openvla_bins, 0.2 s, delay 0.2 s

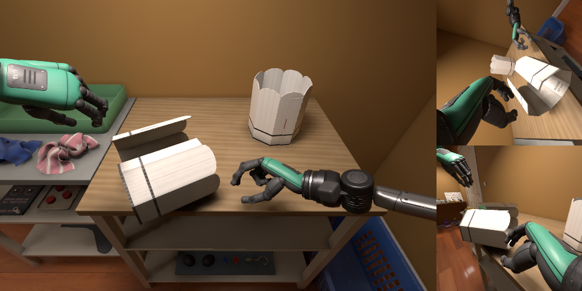R 54 102 492, -73 55 40, -40 -83 39, 28, tips 15 26 124, 24 69 125, 6 69 125, -10 40 66, -21 39 59. L -252 -47 398, -12 28 95, -97 16 -17, 26, tips 15 -27 124, 24 -67 125, 6 -68 125, -10 -40 65, -22 -39 59. Base. Head 0 36. Camera 1318, 0 -74 -67

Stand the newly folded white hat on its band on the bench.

121 119 137 100 123 126 82 128 128 128 128 128 128 128 128 128 128 128 128 128 128 128 128 128 128 128 128 128 83 128 128 128 128 128 128 128 128 128 128 128 128 128 128 128 128 128 128 128 128
